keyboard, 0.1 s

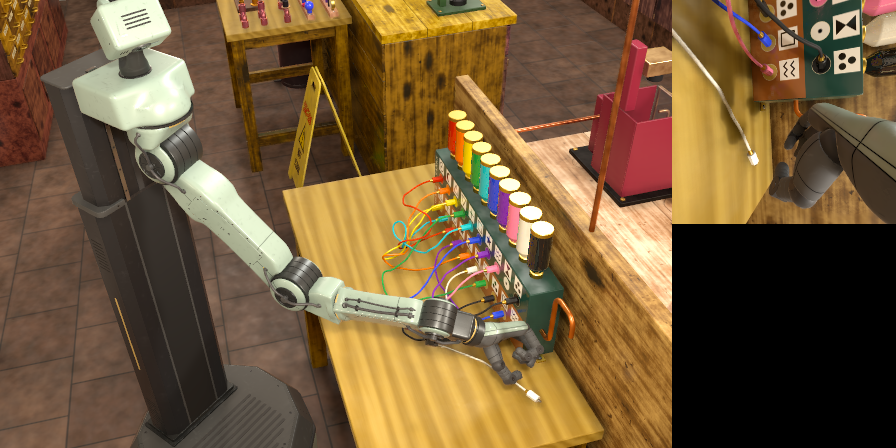R 341 1254 1058, 52 72 -47, 72 -6 69, 14, tips 22 33 129, 23 80 131, 8 52 90, -14 49 80. Base. Camera 1331, -4 61 79, 100 6 0

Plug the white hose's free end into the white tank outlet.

> d5 f7 s2 k2 q1 l1
